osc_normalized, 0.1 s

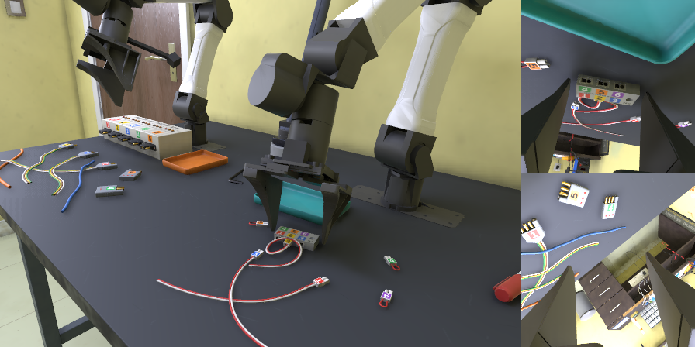R 312 -204 169, 49 39 -78, 11 86 50, 75. L 294 240 16, 42 12 -90, -28 96 0, 75. Camera 664 490 261, -70 -62 -34, -67 74 2

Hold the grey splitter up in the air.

[0.000, 0.000, 0.000, 0.000, 0.000, 0.000, -1.00, 0.000, 0.000, 0.000, 0.000, 0.000, 0.000, -1.00]
